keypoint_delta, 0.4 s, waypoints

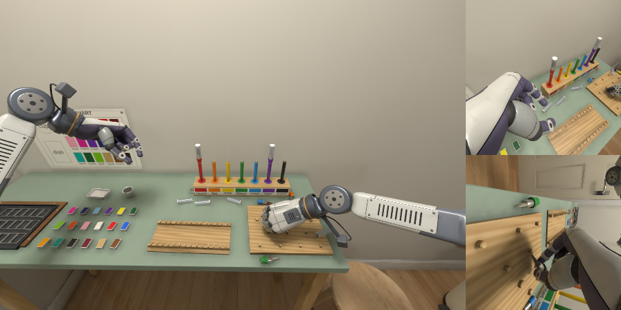R 114 516 408, -30 72 62, -87 6 -49, 0, tips 15 36 124, 17 58 126, 6 43 70, -10 40 62, -21 39 56. L -274 295 449, 56 78 -26, -32 -9 -94, 13, tips 15 -27 124, 15 -66 126, 6 -43 74, -10 -40 66, -21 -39 60. Base. Camera 557, 0 55 84, 100 0 0

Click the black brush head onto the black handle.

R500462488500491510500501498t502508498i501489497m500500496r500501496l500501497 L499500500498499495501500504t500501500i500500500m500500500r500500500l500500500 B499500500
